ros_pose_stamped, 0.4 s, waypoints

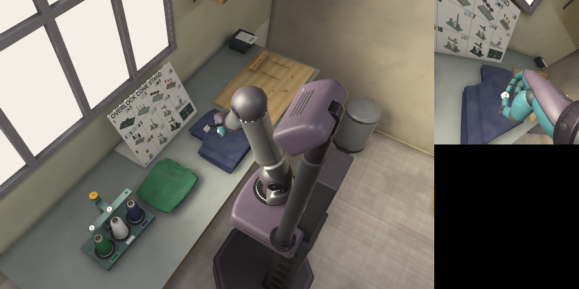R 398 -171 164, 5 -5 -100, 79 -61 7, 5, tips 18 32 107, 18 60 108, 6 45 62, -10 43 56, -22 42 51. Base. Camera -122 676 1363, 32 -51 -79, -84 -54 1
pose: {position: {x: 0.3975, y: -0.1706, z: 0.1645}, orientation: {x: 0.898, y: 0.439, z: 0.010, w: 0.035}}
gripper: {position: 0.0054}
thumb: {thumb_x: 0.0179, thumb_y: 0.0321, thumb_z: 0.1067}
index: {index_x: 0.0183, index_y: 0.0597, index_z: 0.1082}
middle: {middle_x: 0.0065, middle_y: 0.0454, middle_z: 0.0623}
ring: {ring_x: -0.0104, ring_y: 0.0433, ring_z: 0.0557}
little: {little_x: -0.0221, little_y: 0.0420, little_z: 0.0511}
base: {forward: 0.0000, left: 0.0000, turn_left: 0.000}

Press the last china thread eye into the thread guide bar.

pose: {position: {x: 0.4324, y: -0.0098, z: 0.1984}, orientation: {x: 0.820, y: 0.571, z: 0.017, w: 0.030}}
gripper: {position: 0.0000}
thumb: {thumb_x: 0.0181, thumb_y: 0.0401, thumb_z: 0.1024}
index: {index_x: 0.0202, index_y: 0.0506, index_z: 0.1036}
middle: {middle_x: 0.0065, middle_y: 0.0454, middle_z: 0.0622}
ring: {ring_x: -0.0106, ring_y: 0.0436, ring_z: 0.0554}
little: {little_x: -0.0216, little_y: 0.0420, little_z: 0.0512}
base: {forward: 0.0000, left: -0.0001, turn_left: 0.000}
